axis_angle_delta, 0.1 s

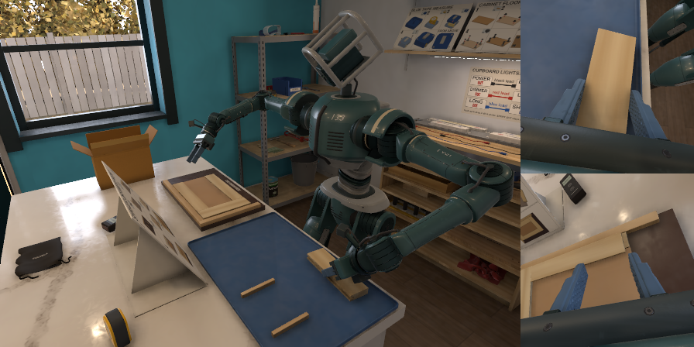R 468 -431 130, 71 19 -67, 0 -96 -27, 54. L 365 331 26, -7 -70 -71, -100 10 0, 56. Base. Camera 901 834 626, -48 -78 -40, -85 53 -3

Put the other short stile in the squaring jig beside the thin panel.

left position: 0.0 0.0 0.3; rotation: 0.71 -0.62 0.34 0.1; gripper: 4.6
base: 0.0 0.0 0.0
